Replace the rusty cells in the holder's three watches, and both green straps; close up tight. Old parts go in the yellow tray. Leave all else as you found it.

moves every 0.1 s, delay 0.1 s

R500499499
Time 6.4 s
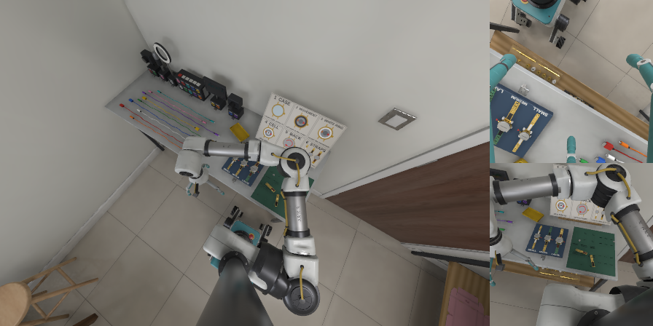C569 R451701298500600500413500549175t500404700i583548700m417548700e540627298

B499503500
B498510500
B495520500
B492530500
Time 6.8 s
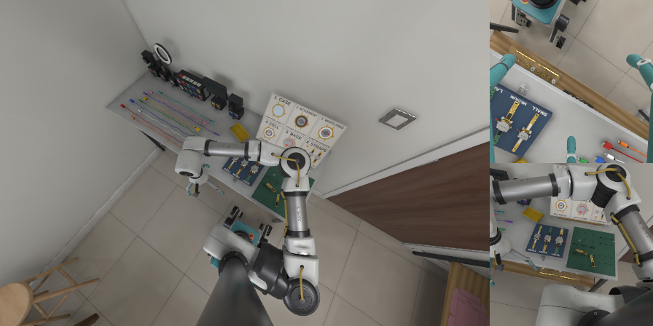C568 R450701299499600500413499549175t500404700i583548700m417548700e537627299

B490539500
B488547500
B486554500
B485559500
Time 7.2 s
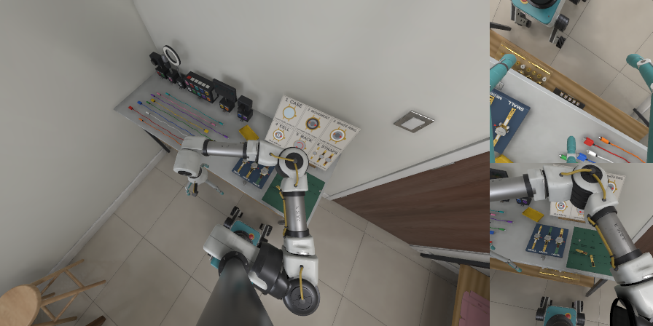C568 R449701299500600500413500549175t500404700i583548700m417548700e536627299

B484563500
B483566499
B482568499
B483568500
